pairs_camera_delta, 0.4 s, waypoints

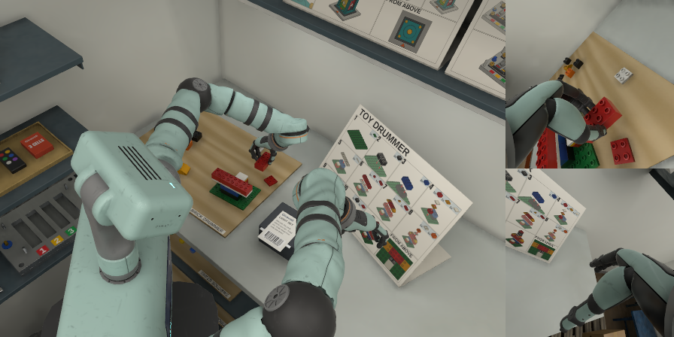R 207 150 981, -1 69 73, 100 -6 7, 81, tips 13 -10 103, 18 89 104, 3 90 105. L 35 -29 1490, 0 68 73, 84 40 -37, 26, tips 13 -20 105, 18 -58 105, 3 -59 105. Base. Camera 1140, 1 -69 -73

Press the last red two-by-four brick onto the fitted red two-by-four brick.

R: position x=+0 y=+0 z=+0 | L: position x=-28 y=+6 z=-31 rotation rx=+0.0 ry=-17.6 rz=-18.3 grip=-14 thumb thumb_x=+3 thumb_y=-28 thumb_z=-10 index index_x=-1 index_y=+18 index_z=-6 middle middle_x=+0 middle_y=+10 middle_z=-4 | base forward=+0 left=+0 turn_left=+0.0
